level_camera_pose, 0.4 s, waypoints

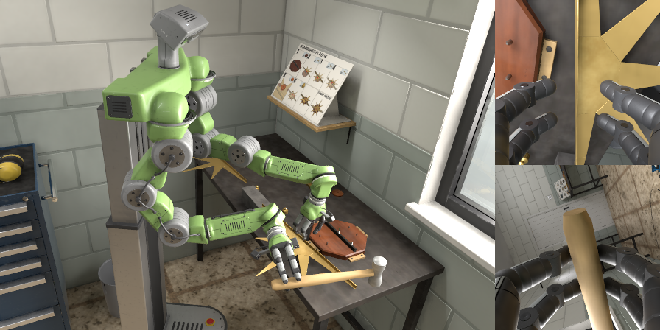R 158 806 829, 20 12 -97, 27 95 17, 17, tips 18 -10 146, 18 24 146, -18 32 146, -18 -2 144. L 265 946 1228, -11 99 10, -77 -2 -63, 40, tips 19 28 147, 18 -28 146, -18 -28 146, -18 28 147. Base. Camera 1864, 2 48 88, 100 -5 0
R539701457520512403527595517017t500500500i500500500m500500500r500500500 L566736557489599510423498437040t500500500i500500500m500500500r500500500 B500500500

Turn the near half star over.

R525700461528510404530594519002t502533477i497455474m498445465r497529479 L567733554490599510459505409048t500504500i500496500m500496500r500504500
